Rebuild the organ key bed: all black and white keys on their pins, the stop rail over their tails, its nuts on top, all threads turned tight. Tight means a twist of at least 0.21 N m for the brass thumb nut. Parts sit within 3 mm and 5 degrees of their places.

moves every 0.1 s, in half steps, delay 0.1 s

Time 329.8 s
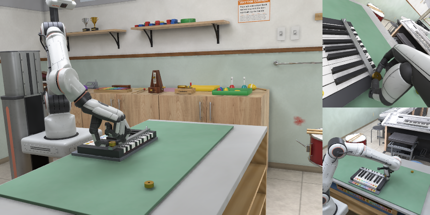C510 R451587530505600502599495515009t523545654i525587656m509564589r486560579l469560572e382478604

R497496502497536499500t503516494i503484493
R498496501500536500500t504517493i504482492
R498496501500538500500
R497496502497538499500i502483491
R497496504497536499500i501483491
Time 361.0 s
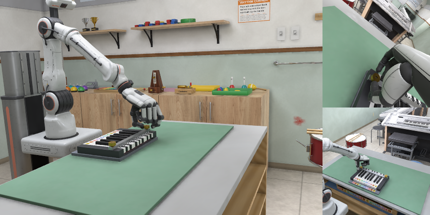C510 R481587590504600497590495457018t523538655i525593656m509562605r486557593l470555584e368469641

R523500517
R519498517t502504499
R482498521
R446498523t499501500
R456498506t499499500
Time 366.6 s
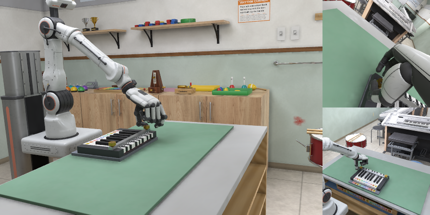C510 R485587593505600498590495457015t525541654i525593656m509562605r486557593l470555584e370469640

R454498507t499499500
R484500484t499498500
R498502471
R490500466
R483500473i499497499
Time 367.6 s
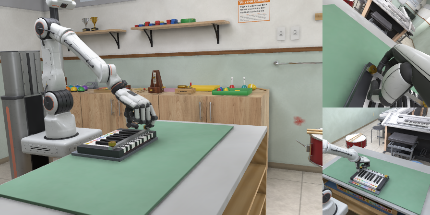C510 R473587587505600498590495457017t525540654i524594656m509562605r486557593l470555584e363469643

R542500493i499500500
R513498516i500502500
R499496528
R504498528t502501500i500501500
R512498525t502502500
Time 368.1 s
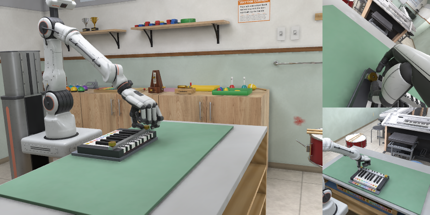C510 R480587587505600498590495457018t523539655i525593656m509562605r486557593l470555584e369469640

R519498522
R523498517t502504500
R519500514t502505499
R497500511
R472498504t500502499
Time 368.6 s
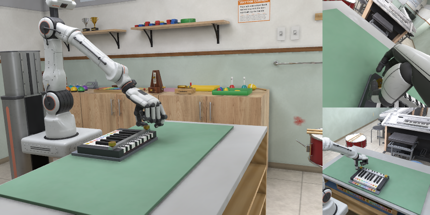C510 R485587593505600498590495457016t525540655i525593656m509562605r486557593l470555584e370469640

R466498489t499499500
R477498476
R488500479
hold
hold
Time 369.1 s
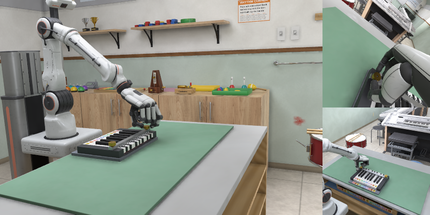C510 R479587590505600498590495457015t524541655i525593656m509562605r486557593l470555584e366469641

hold
R498498501500492500500
R498498501498484501500
R500496500498480501500
R502496499500480500500
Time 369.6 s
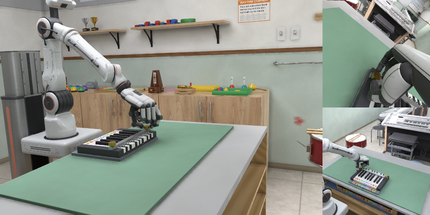C510 R479587590505600498593495463015t524541655i525593656m509562605r486557593l470555584e367469641

R500496500502480499500
R499498498500476500500
R500498500500468500500
R500498500500462500500
R500496500500460500500
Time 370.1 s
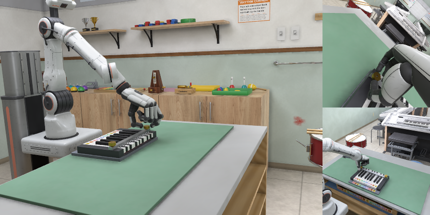C510 R479586590505600499599495485015t524541655i525593656m509562605r486557593l470555584e370469639

R499498498502458499500
R499498498502444499500
R500500500501428502500
R500502500501418502500
R500502500501416502500
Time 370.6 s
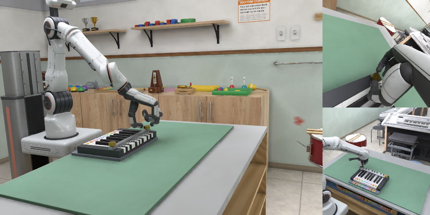C510 R480586591505600501594495533015t524541655i525593656m509562605r486557593l470555584e379470631

R499502498501426502500
R497502499502442503500
R497504499502462503500
R497506499
hold
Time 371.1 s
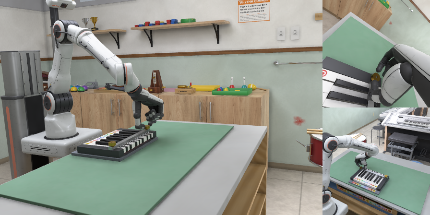C510 R480586591504600503559495581015t524541655i525593656m509562605r486557593l470555584e393476619

R497502502501500502500
hold
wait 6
Rt500503500i500497501
Rt500505500i500496501
Ri500495500
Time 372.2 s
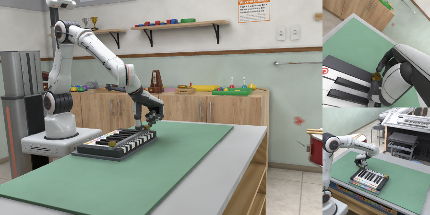C510 R480587591503600504558495582015t524541655i525592656m509562605r486557593l470555584e394476618

Rt500499500i501494500
R498498501i501494500
Rt501503498i501496498m500500499
Rt501511495i502491494m500500496r500501497l500501497
Rt502518493i503485491m500500495r500500496l501501496
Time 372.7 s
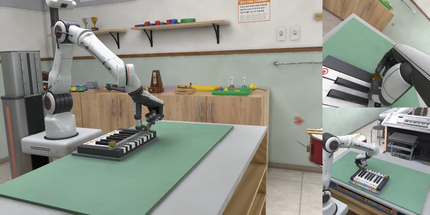C510 R480587591503600504558495582011t524542655i525587658m509562605r486557593l470555584e394476618

Rt502517493i503484492m500500495r500500496
Rt502518493i503483492m500500495r500500496l501501496
Rm500500496r500500496
Rm500500496r500501496l501501497
Rm500500496r500501496l500501497
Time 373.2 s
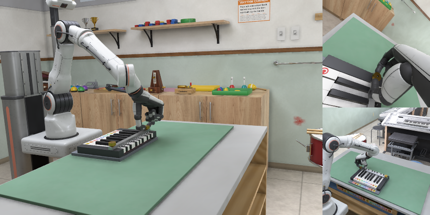C510 R480587591503600504558495582008t525545654i526586656m509562597r486557587l470557579e394476618

hold
Rm500500496r499501496l500501497
R497498502500510500500
R498498501500524500500m500501497r499501497l500501497
R497496499499534498500
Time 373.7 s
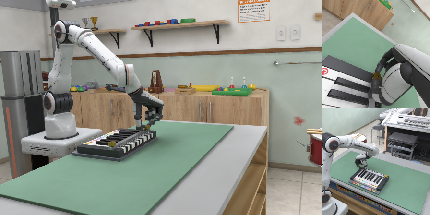C510 R480587591503600504560495580008t524545654i526586656m509562591r486558582l470559574e393476618

R497496499499536498500m500502498r500502498
R498498501499536498500
R498496501499538498500
R498496501499538498500
R498498501500536500500
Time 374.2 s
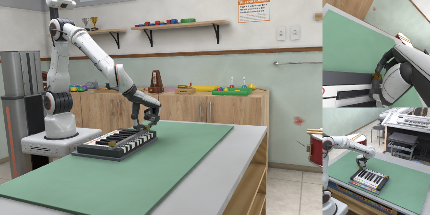C510 R480587591504600503583495556009t523545654i527586656m509564589r486560580l469559572e386472625

R498496501500536500500
R498496501499538498500
R498496501499538498500
R498496501499536498500t506517493r499501499
R498496501497536499500
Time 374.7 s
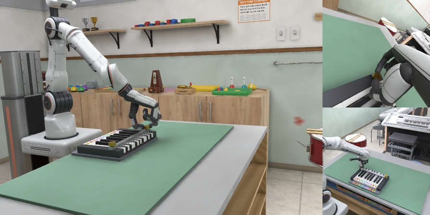C510 R480587591505600502597495524008t522546654i527586656m509564589r486560580l469559572e378470632

R498496501497538499500
R498496501499538498500
R497496499500538500500
R497496499498536501500
R498498501497534499500
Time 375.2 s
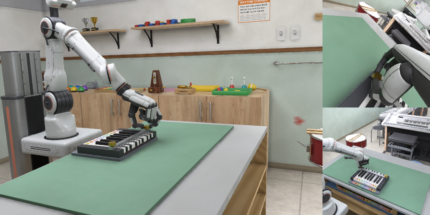C510 R480587591505600501599495489008t523546654i527586656m509564589r485561579l469559572e371469638

R498498501499530498500
R497496499500526500500
R497498499498522501500
R497498499498520501500
R497496499500518500500
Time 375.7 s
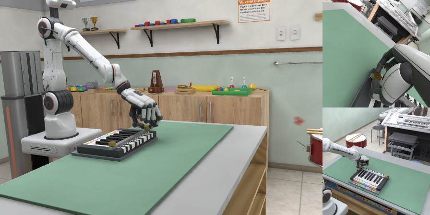C510 R479587590504600499593495464008t523546654i527586656m509564589r485561579l469559572e367469641

R497496499499516498500
R497496499499514498500t507517493r500501500
R497496499500512500500
R497498499500508500500
R497498499500508500500
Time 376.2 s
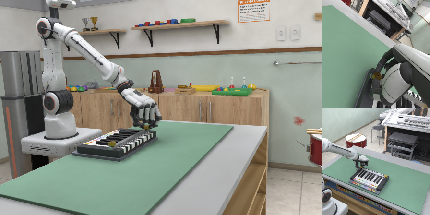C510 R479587591504600498588495453008t522546654i527586656m509564589r485561579l469559572e366469641

R497496499500508500500
R500498500500498500500
Rt509517493
R497498499
hold
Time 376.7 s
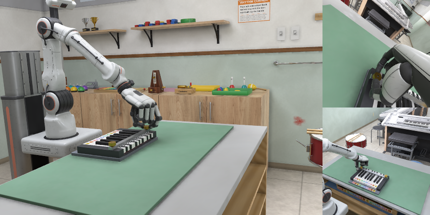C510 R479587591505600498588495452008t522546654i527586656m509564589r486561579l469559572e366469641

hold
Rt504509497i500491496
Rt499500500i500499500
Rt500499500i500501500
Rt500499500i500501500
Rt501498499i500502499
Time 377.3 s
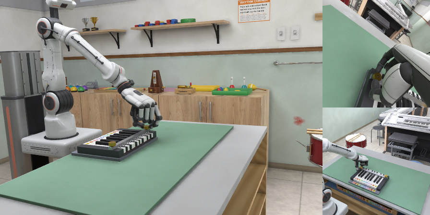C510 R480587591505600498588495452011t522544654i526588657m509564589r486561579l469559572e366469641

Rt500498500i500502500
Rt500491501i499509499m500498506r500497504l501497503
Rt499487505i497515502m500497510r501496505l501496505
Rt497485513i496517512m500498512r500497509l501498508
Rt498486518i497513520m500500509r500499506l501499504
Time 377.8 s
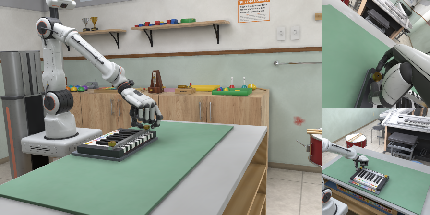C510 R479587591505600498587495451027t522533657i524600658m509561596r486558584l469556576e366469641

Rt501485517i499509516m500501506l501500503
Rt501487511m500500504r500500503l500500502
Rt498486506i499506503r500500503l500500502
Rt500485502m500500501r500500503l500500502
Rt502483501r500500503l501500503
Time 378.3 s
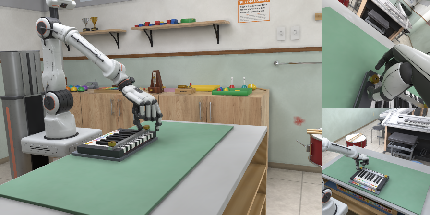C510 R480584590504600498587495452038t520529675i522615678m509561605r486557591l469556582e366469642

Rt499482500r500500503
R491518500t502479501
R491510500t503479501
R491498500t503480501
R493484499t502485500
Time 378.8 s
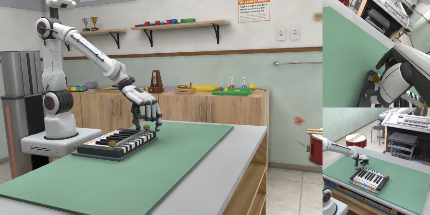C510 R480584591503600499587496451055t523514676i521617678m509562605r486557594l470556584e366469642

R495460498t500495500
R495438496t498507501
R480424481t497511501
R457420455t498510501
R436426435501500502500
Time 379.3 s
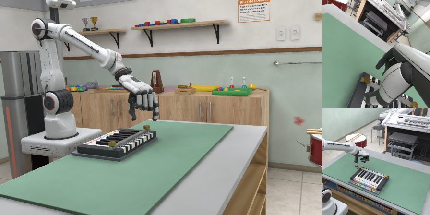C510 R476570588505600497587495451056t522512677i521617678m509562605r486557594l470556584e358470646

R424436425502500503500
R419448419
R417456416500500504500
R415460412
R416464414500500504500
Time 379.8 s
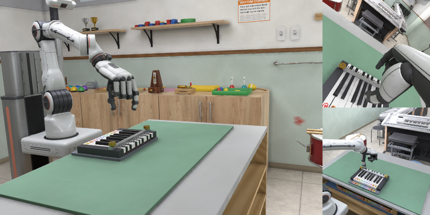C510 R456555567504600499587496452053t521515677i521617678m509562605r486557594l470556584e354472655

R413470413501500506500
R412474412
R417478416500500504500
R428486428500500504500
R443494443
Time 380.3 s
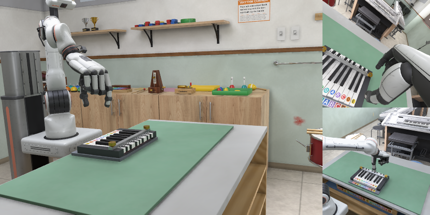C510 R433547545502600499588498452053t521515677i521617678m509562605r486557594l470556584e363470653

R460498461500500504500
R476500477
hold
hold
R500500500
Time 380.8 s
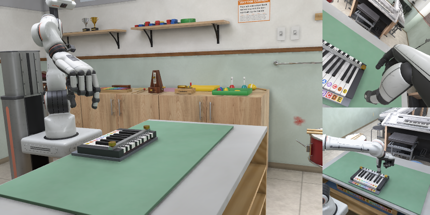C510 R426547537500600500588500452053t521515677i521617678m509562605r486557594l470556584e366470647

R500500500
hold
hold
R501500502
hold
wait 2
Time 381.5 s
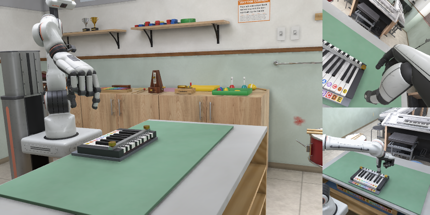C510 R426547537500600500588500452053t521515677i521617678m509562605r486557594l470556584e366470647

hold
hold
hold
hold
hold
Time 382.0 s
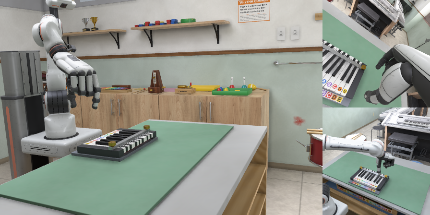C510 R426547537500600500588500452053t521515677i521617678m509562605r486557594l470556584e366470647

done
